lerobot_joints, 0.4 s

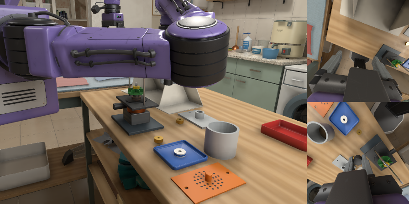R joints 90 64 108 118 -32 -134 -118, 429 -245 182, 0 1 -100, -69 73 1, 26. L joints 155 19 34 95 -3 -89 61, 490 145 259, 0 0 -100, 0 -100 0, 94. Torso joints 671. Base. Camera -65 -711 328, 65 70 -31, 74 -68 2
{"right_j1.pos": 89.8, "right_j2.pos": 63.7, "right_j3.pos": 108.0, "right_j4.pos": 118.0, "right_j5.pos": -31.8, "right_j6.pos": -133.6, "right_j7.pos": -118.2, "right_grip.pos": 27, "left_j1.pos": 154.7, "left_j2.pos": 18.7, "left_j3.pos": 34.2, "left_j4.pos": 94.5, "left_j5.pos": -3.4, "left_j6.pos": -89.3, "left_j7.pos": 61.4, "left_grip.pos": 100, "t1.pos": 671.2, "forward.pos": 0.0, "left.pos": 0.0, "turn_left.pos": 0.0}

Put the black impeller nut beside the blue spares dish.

{"right_j1.pos": 69.0, "right_j2.pos": 71.2, "right_j3.pos": 110.0, "right_j4.pos": 119.2, "right_j5.pos": -58.1, "right_j6.pos": -114.2, "right_j7.pos": -138.8, "right_grip.pos": 0, "left_j1.pos": 154.6, "left_j2.pos": 18.8, "left_j3.pos": 34.3, "left_j4.pos": 94.5, "left_j5.pos": -3.6, "left_j6.pos": -89.4, "left_j7.pos": 61.5, "left_grip.pos": 100, "t1.pos": 671.3, "forward.pos": 0.0, "left.pos": 0.0, "turn_left.pos": 0.0}
